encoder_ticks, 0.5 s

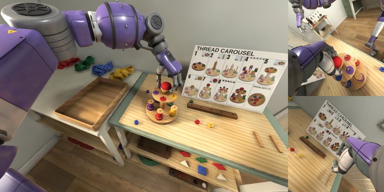R joints 102 72 -43 105 -102 83 -161, 534 -345 231, 0 0 -100, 99 17 0, 12, tips 17 28 106, 18 66 108, 6 43 74, -10 40 66. L joints 139 29 -106 76 139 -73 -70, 536 50 182, 0 2 -100, 32 95 2, 47, tips 15 -15 125, 24 -77 125, 7 -78 125, -10 -41 62. Torso joints 331. Base. Head 20 43. Camera 190 28 436, 69 24 -68, 33 -94 0
3208,2863,1557,3241,888,2989,212,12,17,28,106,18,66,108,6,43,74,-10,40,66,3633,2383,847,2915,3635,1222,1247,47,15,-15,125,24,-77,125,7,-78,125,-10,-41,62,331,0,0,2048,2271,2540

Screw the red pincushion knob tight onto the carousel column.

3208,2863,1557,3241,887,2990,212,12,17,27,106,17,66,108,6,43,74,-10,40,66,3917,2412,526,3252,3392,1718,2090,47,15,-15,125,24,-77,125,7,-78,125,-10,-41,65,331,0,0,2048,2270,2539
